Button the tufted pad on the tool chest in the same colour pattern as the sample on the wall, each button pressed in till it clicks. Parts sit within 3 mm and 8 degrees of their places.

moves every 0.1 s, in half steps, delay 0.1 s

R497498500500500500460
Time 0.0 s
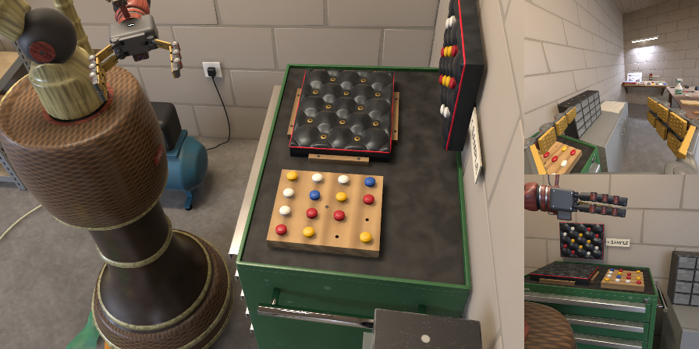C548 R422644441520507402402503481132e345558503

R507502499504498502460
R521510497510494505460
R543520498515490508500
R564532501520486512460
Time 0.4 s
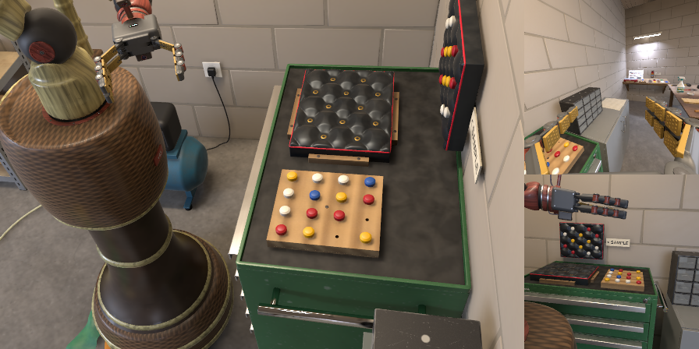C548 R426646441522512403402502478123e345558503

R581542502524486513460
R592548500524484513460
R598550501524484513460
R598550501524484513460
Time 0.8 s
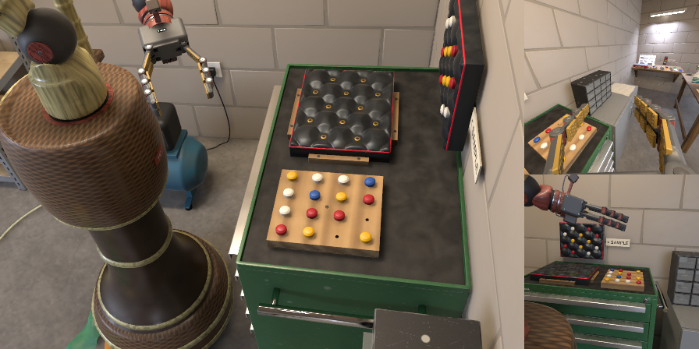C548 R444656441529529409405497469087e354556504

R596548502524484513460
R593550502524482513462
R595550501524482513500
R596548502524484513500
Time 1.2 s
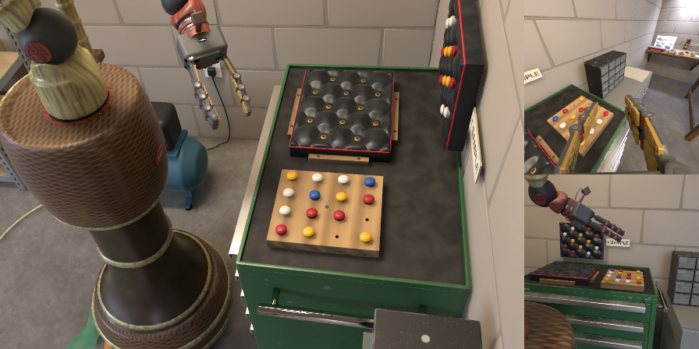C548 R464666441535547419409494458051e369556503

R596550502523484512500
R596552502525484510500
R591556502526484512500
R588558501524484513500
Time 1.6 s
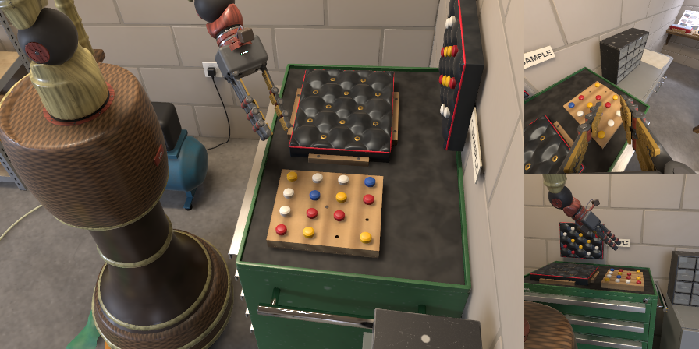C548 R485678441537563432415494448036e386558500

R586564503523484512500
R585568501523484512500
R579568501525484510500
R572568502525484510500
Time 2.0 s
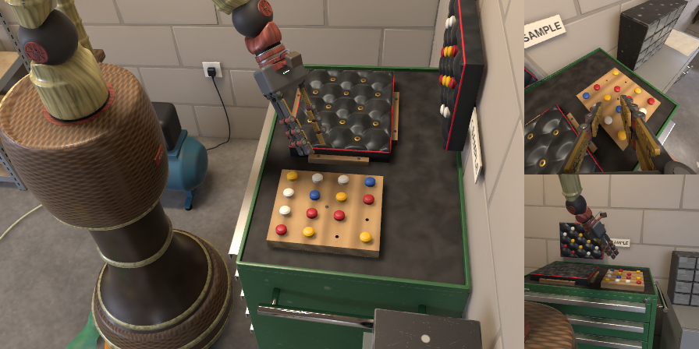C548 R504692442536577448421496438036e405563494

R558560503522484510500
R544546502518488509500
R524526501511492504500
R508508501
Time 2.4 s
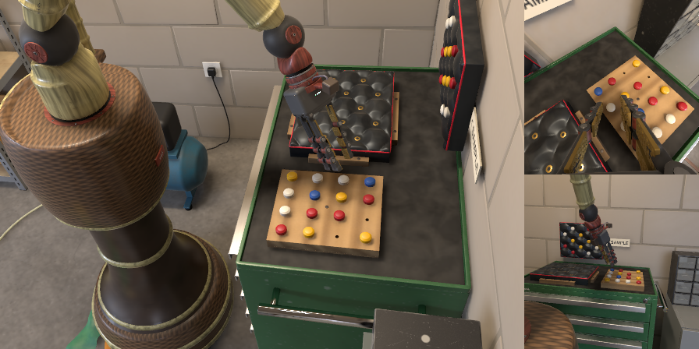C548 R516704442535586463427500431036e421568487

hold
R496496501500500500500
hold
hold
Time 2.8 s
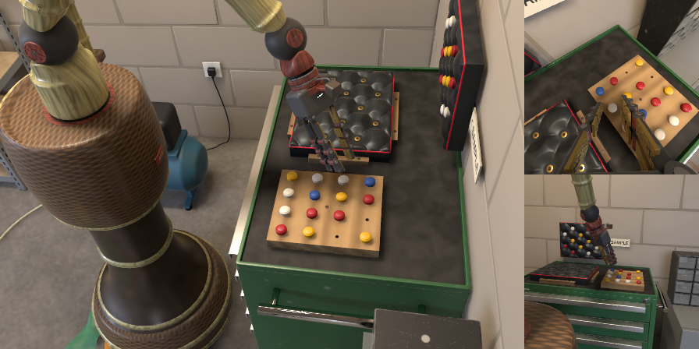C548 R516704442535586464428500431036e422569486

hold
hold
R494496500
R492494499
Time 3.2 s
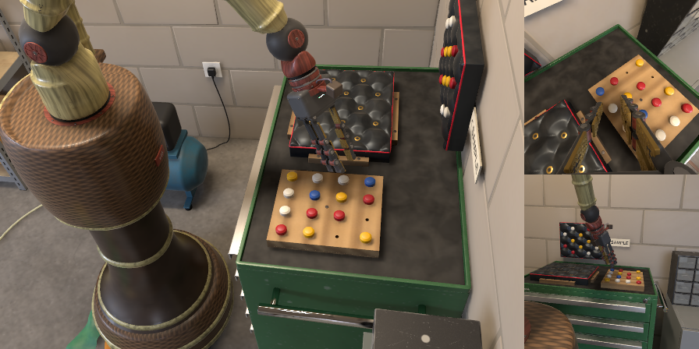C548 R517704442535587464428500431036e423569486

hold
hold
R497496500
hold
R497498500
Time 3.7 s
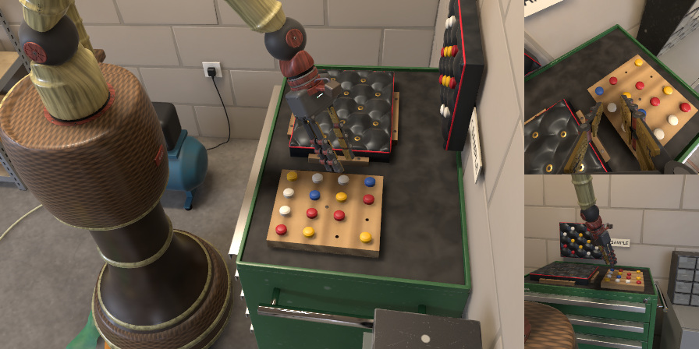C548 R516704442535587464428500431036e422568486

R500510497
R503524495
R503534495
R502532496
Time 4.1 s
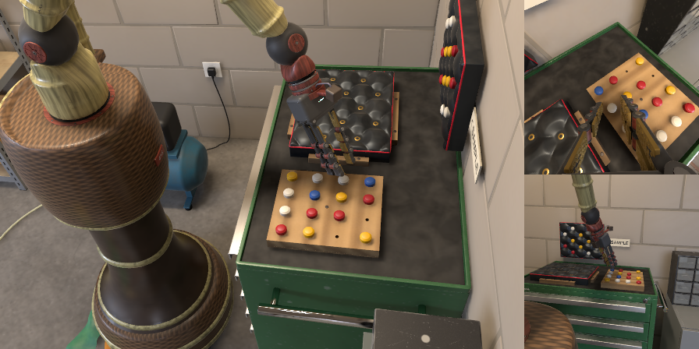C548 R516708441535587464428500431036e424570486

R500526497
R496524498
R496518501
R496512501
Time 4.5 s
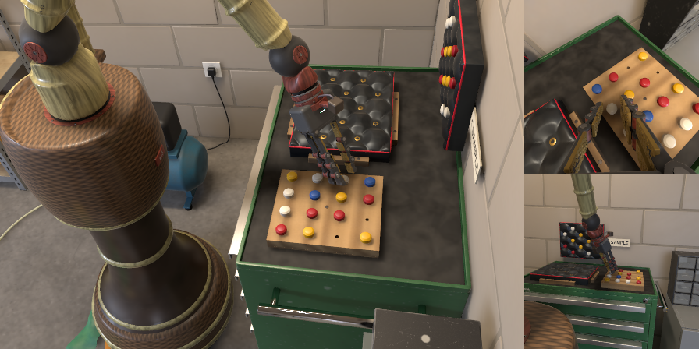C548 R517714441535587464428500431036e427575484

hold
R497500500
hold
R497500500500500500464
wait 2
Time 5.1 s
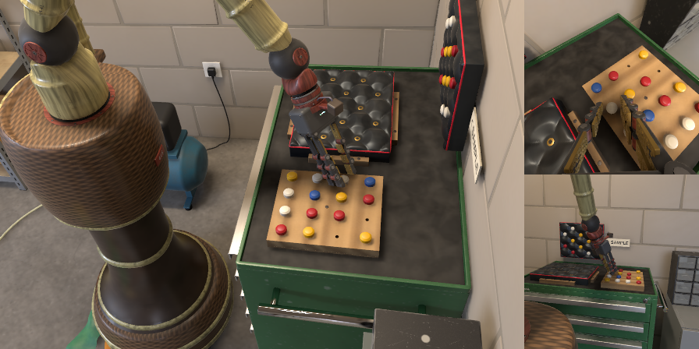C548 R517715441535587464428500431036e427576485

hold
hold
hold
hold
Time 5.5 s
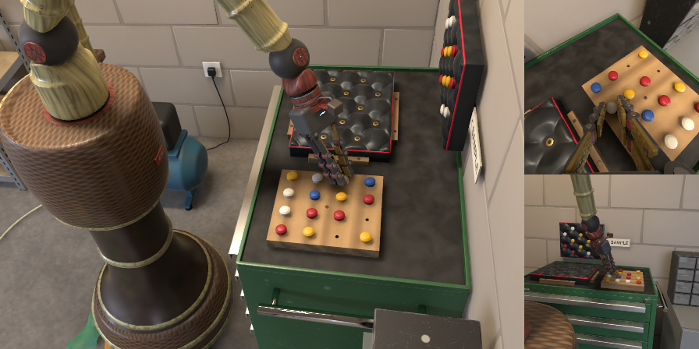C548 R517715441534587464428499431023e428576485

hold
hold
hold
R497494500
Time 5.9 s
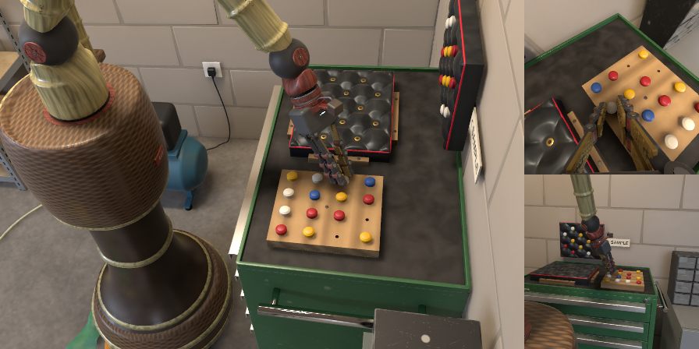C548 R517715441535587464428500431022e428576485

R498482501
R499468498
R497454500
R499448508500498500500
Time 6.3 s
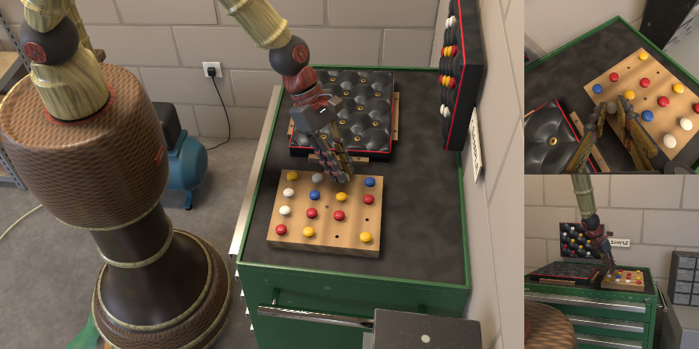C548 R517712441535587464428500431022e426574485

R503450529501494502500
R510460555501490502500
R516470581500488500500
R522480597500486500500
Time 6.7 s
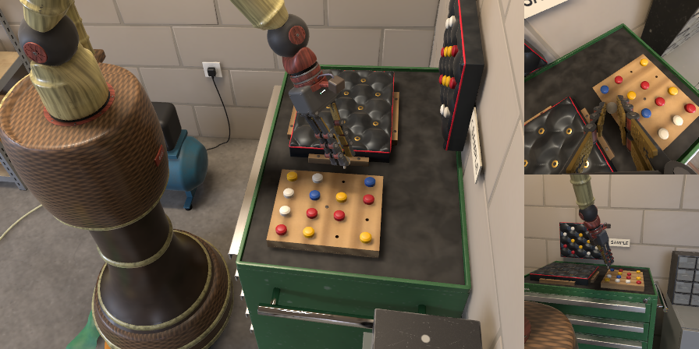C548 R518703446536587466431500428022e423568488

R520490604500484500500
R520496604502482499500
R520498601502484499500
R520498601502484499500
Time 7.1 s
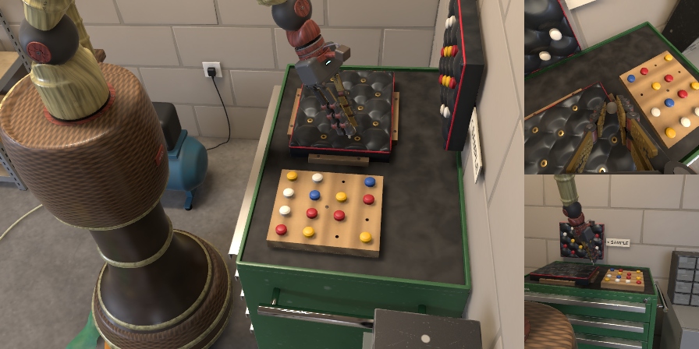C548 R524700470540587470440500420022e423567499

R520498601503484500500
R520498601503482500500
R520496601500482500500
R520498601500484500500
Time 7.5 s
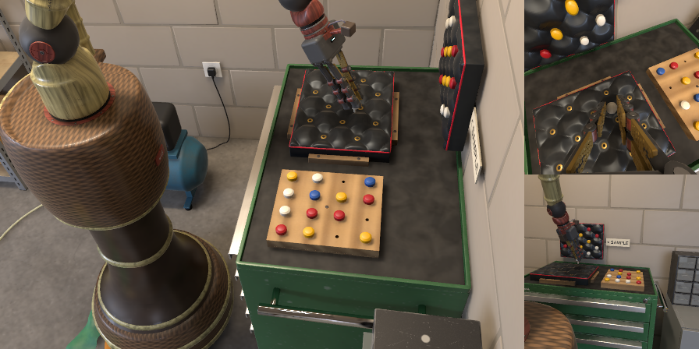C548 R529701491543587475450500413022e425568508

R519498602502484499500
R519502599502484499500
R518504592502484499500
R516508584503484500500
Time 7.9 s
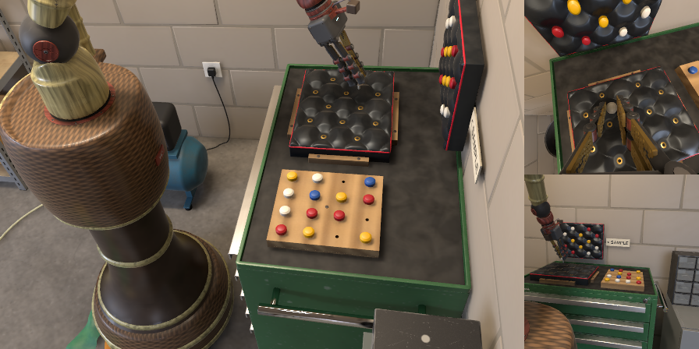C548 R534701510545587479459499409022e427569514

R512508566503486500500
R507506542502490499500
R501502517
hold
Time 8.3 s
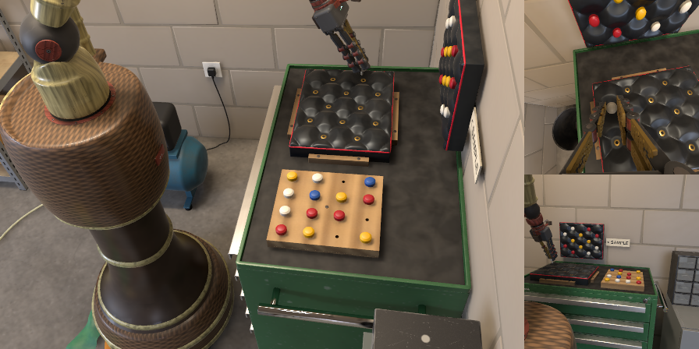C548 R537703525547587484468500405022e429572520

hold
hold
hold
hold
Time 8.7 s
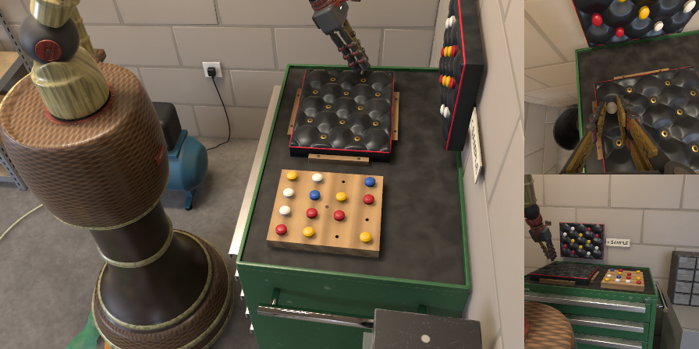C548 R538703525547587484468500405022e429572520

hold
R497496497
hold
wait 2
R500508497
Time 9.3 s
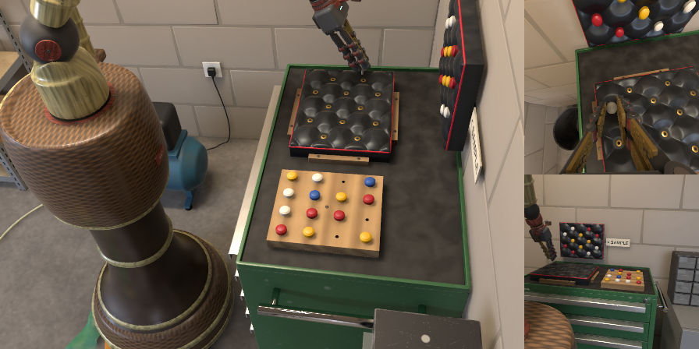C548 R538703525547587484468500405022e429572520

R503518495
R503520495
R500512497
R496510498
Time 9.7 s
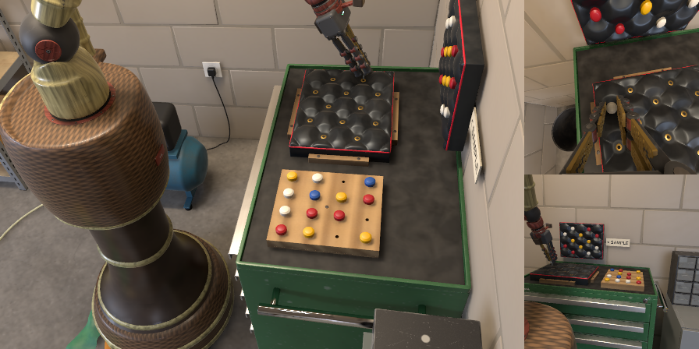C548 R539707525547587484468500405022e431575520

R494510500
R496506498
hold
hold
